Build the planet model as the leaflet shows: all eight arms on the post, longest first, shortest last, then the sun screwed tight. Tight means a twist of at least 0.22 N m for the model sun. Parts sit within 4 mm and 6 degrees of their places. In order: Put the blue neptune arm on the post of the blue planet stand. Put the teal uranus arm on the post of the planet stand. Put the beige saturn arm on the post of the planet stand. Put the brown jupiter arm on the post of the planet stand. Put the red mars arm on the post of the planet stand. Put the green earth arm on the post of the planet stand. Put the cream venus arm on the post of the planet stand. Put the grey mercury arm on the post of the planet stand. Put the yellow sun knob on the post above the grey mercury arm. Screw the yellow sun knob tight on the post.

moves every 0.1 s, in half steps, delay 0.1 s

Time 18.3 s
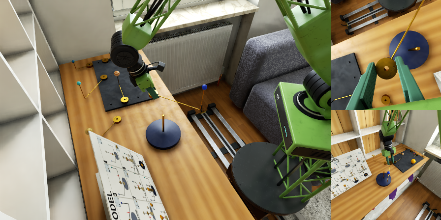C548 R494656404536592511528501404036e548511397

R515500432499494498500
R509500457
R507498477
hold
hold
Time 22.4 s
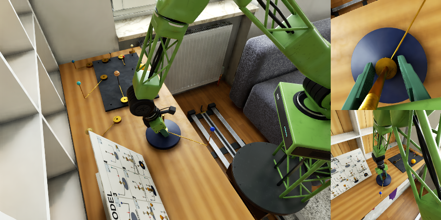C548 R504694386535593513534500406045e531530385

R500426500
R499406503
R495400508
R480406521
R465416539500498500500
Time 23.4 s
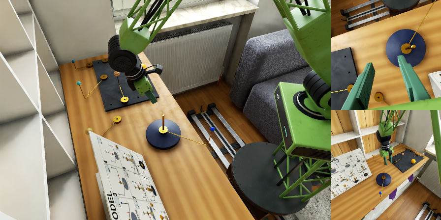C548 R490656402535593513536499407045e546513397

R429500580503496501500
R431502579
R428502578500498500500
R428502578500496500500
R429502580
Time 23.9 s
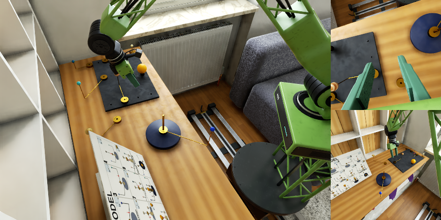C548 R470655424535593514538500408045e537522410

R431502579501496502500
R429504580
R430506577
R429508580501496502500
R431510579
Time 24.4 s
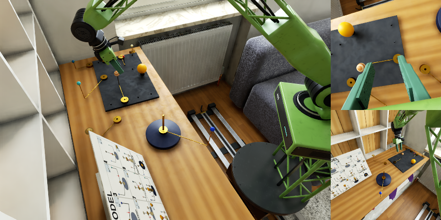C548 R453655444535593515540500409045e526536422

R431514579
R430522577502496499500
R431530576
R434540572501496502500
R438548568
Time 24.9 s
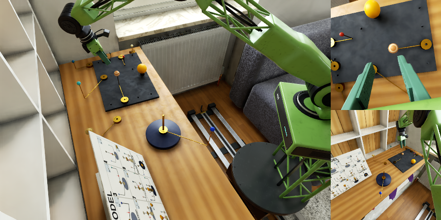C548 R434659465535592516543500410045e515557434

R452560552
R466568537500498500500
R482554520
R492536507
R498516501
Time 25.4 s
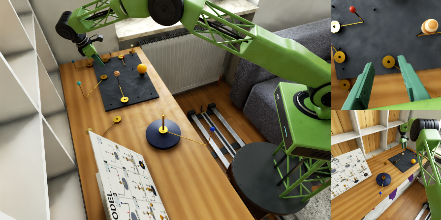C548 R421675480534593516545499411045e506580442

hold
R500502500
hold
hold
hold
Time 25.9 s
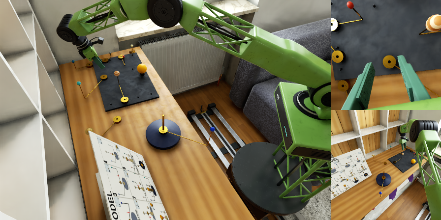C548 R420677480534593517545500411045e505581443

R500512500
R500528500
R502554499
R502572499
R500572500
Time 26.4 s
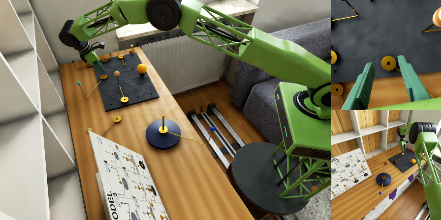C548 R421685480534593517545500411045e504584443

R500560500
R500540500
R500528500
R500514500
hold
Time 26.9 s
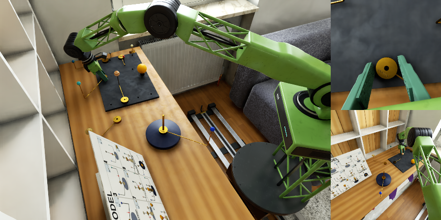C548 R421698480534593517545500411045e502592443

hold
R500500500500500500460
R500500500500500500460
R499500498500500500460
R500500500500500500463
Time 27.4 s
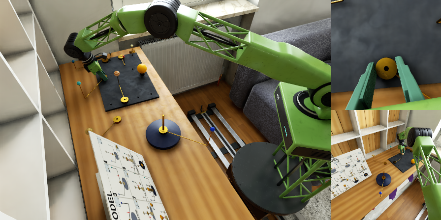C548 R421698480534593517545500411037e502592443

R500500500
hold
R500494500
R500480500
R500456500
R501432497500502500500
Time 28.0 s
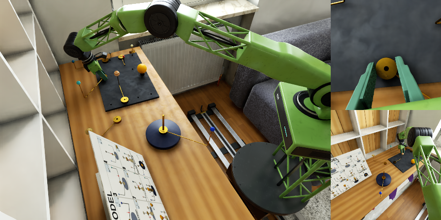C548 R421696480534593517545500411036e502591443

R508412490500508500500
R516400481500514500500
R529402466500520500500
R539412453500524500500
R551424441499524498500
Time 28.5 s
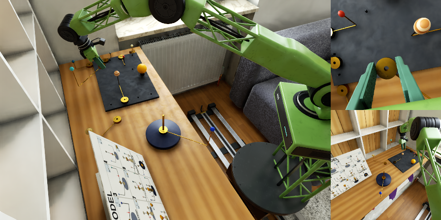C548 R424673476535593514536500407036e508574441

R559438432499524498500
R565454421499524498500
R569464417499524498500
R572474417499526498500
R572482417500526500500
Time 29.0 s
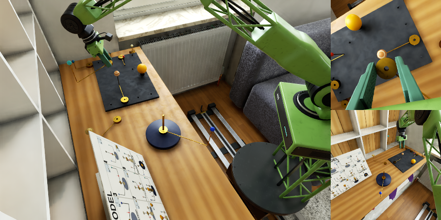C548 R438659459537593507516501401036e519549432

R572488415500524500500
R571494413499524498500
R571498413497526499500
R572500415497526499500
R572498415499524498500
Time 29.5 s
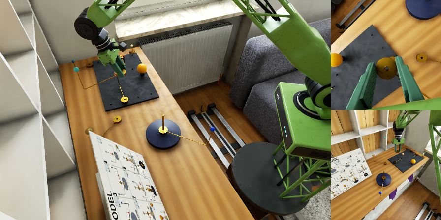C548 R460655434537593497490501400036e530531422

R571500413499524498500
R572500415500524500500
R572500415500524500500
R570500414500524500500
R570500414497526499500
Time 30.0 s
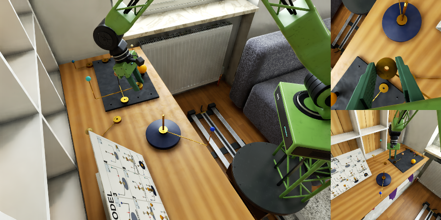C548 R479655411536593489468501405036e541517411

R570500418497522499500
R562500425500516500500
R550500440500510500500
R535500461
R518502480499502498500
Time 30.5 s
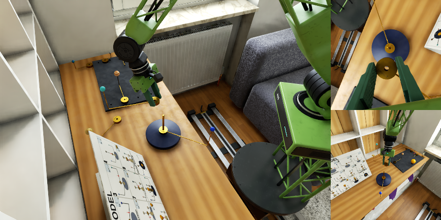C548 R496655390533593483452500412036e551508402

R507500491
hold
hold
R510510494
R521520488
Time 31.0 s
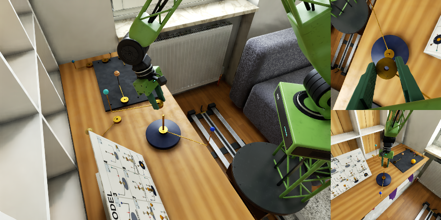C548 R499655387533593482452500413036e552508400

R523528484
R518532487
R510530494
R503524498
R500520500
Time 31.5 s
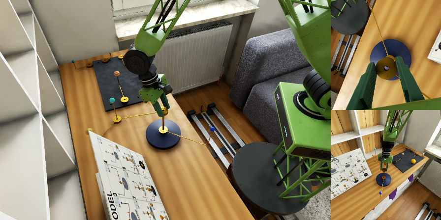C548 R504663384533593482452501412036e549510398

R500516500
R500512500
R500512500
hold
hold
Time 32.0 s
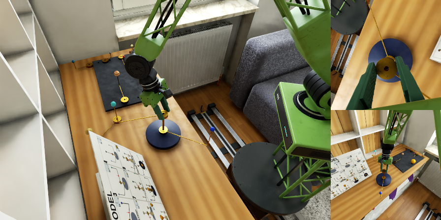C548 R504667384533593482452500412036e547512398

hold
hold
R500520500
R500540500
R498562501
